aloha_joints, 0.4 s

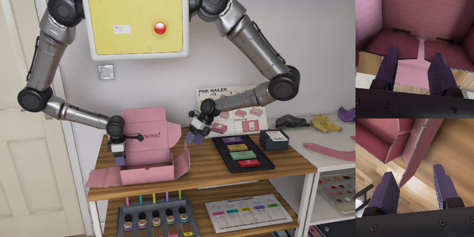R joints -11 47 -50 113 47 -51 2, 166 -177 149, -10 48 -87, 60 -67 -44, 50. L joints 10 38 -89 105 6 -67 3, 142 157 82, 9 0 -100, -99 -11 -9, 43. Torso joints 738. Base. Camera -875 -98 677, 93 -1 -37, -2 -100 -3
[0.178, 0.672, -1.559, 1.837, 0.108, -1.174, 0.054, 0.46, -0.195, 0.827, -0.872, 1.971, 0.825, -0.887, 0.038, 0.53, 0.738, 0.000, 0.000, 0.000]

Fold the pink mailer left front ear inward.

[0.175, 0.669, -1.559, 1.830, 0.103, -1.170, 0.057, 0.46, -0.209, 0.821, -0.845, 1.785, 1.171, -0.734, -0.075, 0.53, 0.738, 0.000, 0.000, 0.000]
